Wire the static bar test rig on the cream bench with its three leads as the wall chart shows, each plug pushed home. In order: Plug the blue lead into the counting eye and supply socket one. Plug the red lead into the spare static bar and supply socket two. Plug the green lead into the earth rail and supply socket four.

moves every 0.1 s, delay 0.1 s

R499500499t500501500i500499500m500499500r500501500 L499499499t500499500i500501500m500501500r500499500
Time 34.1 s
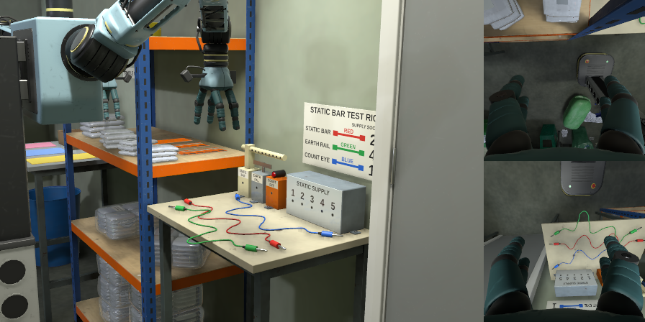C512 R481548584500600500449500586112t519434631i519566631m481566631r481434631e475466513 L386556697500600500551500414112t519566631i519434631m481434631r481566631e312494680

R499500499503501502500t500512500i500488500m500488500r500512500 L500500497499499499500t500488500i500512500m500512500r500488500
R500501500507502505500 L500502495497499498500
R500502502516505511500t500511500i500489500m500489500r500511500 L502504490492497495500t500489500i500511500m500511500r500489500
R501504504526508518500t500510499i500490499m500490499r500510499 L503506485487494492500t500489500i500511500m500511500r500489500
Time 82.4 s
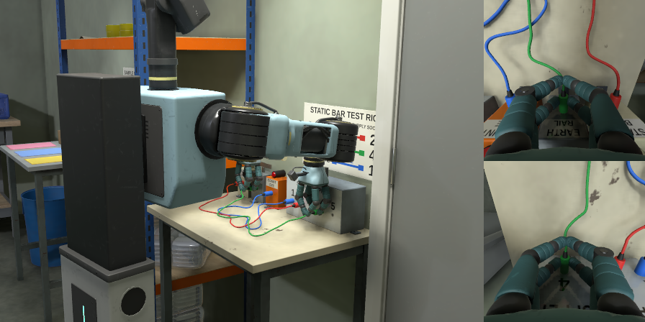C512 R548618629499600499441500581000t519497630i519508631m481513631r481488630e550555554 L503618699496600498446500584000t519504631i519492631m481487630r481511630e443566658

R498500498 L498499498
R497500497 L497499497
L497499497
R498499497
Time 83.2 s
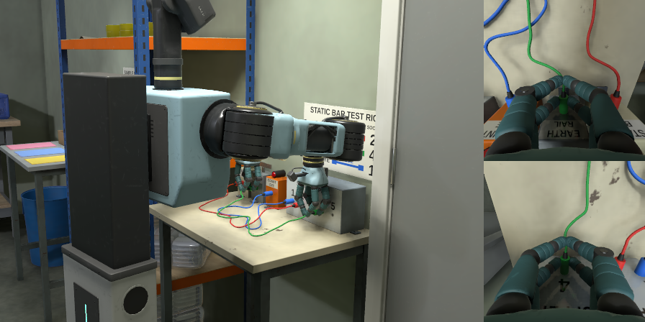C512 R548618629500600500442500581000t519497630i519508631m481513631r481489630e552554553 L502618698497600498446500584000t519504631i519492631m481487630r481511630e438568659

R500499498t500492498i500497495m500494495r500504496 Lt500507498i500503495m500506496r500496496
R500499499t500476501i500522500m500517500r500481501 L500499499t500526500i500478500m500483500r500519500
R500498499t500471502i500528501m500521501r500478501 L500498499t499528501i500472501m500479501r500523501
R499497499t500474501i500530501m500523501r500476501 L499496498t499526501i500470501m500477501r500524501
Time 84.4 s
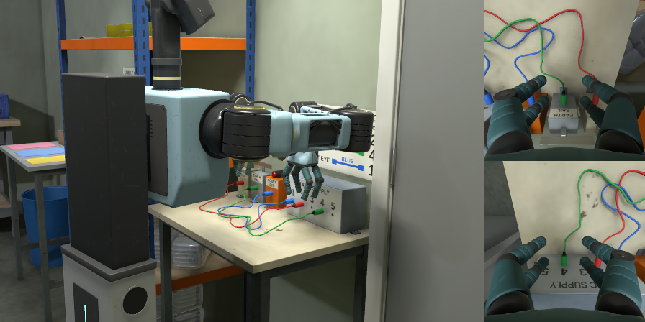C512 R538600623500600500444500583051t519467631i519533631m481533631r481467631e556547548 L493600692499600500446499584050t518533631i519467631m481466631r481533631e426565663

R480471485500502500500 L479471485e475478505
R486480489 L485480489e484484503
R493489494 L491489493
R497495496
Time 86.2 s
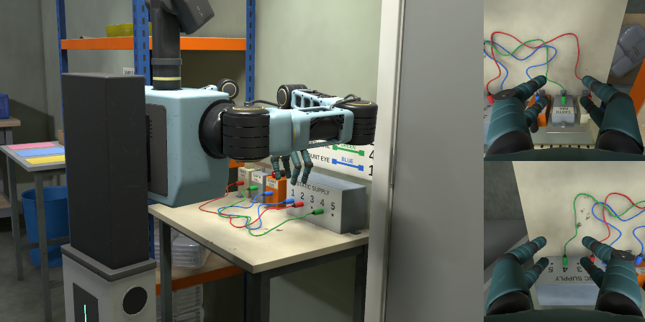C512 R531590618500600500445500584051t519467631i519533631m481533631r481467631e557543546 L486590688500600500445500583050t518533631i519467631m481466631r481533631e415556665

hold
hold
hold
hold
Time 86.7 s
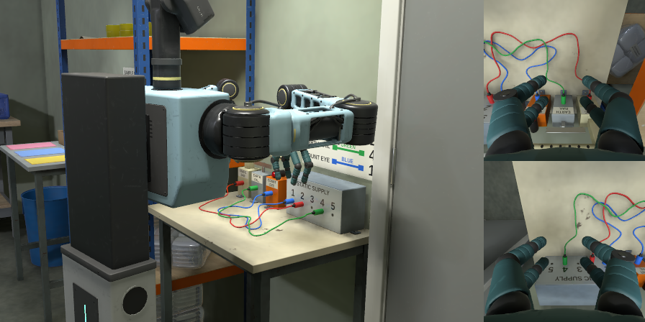C512 R531590618500600500445500584051t519467631i519533631m481533631r481467631e557543546 L486590688500600500445500583050t518533631i519467631m481466631r481533631e415556665

done
